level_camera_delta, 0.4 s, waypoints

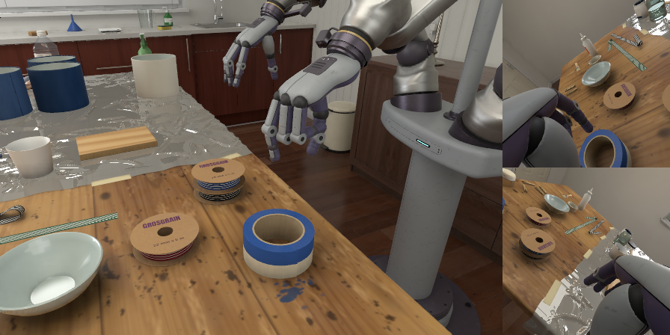R 7 193 907, 0 100 0, -84 0 -54, 106, tips 16 -12 136, 28 115 137, 6 116 138, -18 116 134. L 67 218 494, -6 100 -4, 83 8 55, 27, tips 17 -16 137, 26 -85 138, 6 -35 98, -11 -31 87. Camera 378, 0 45 89, 100 1 0

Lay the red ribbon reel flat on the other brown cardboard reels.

R500500500500500500500 L349562484495499507504t499502500i500496499m500500501r500500501
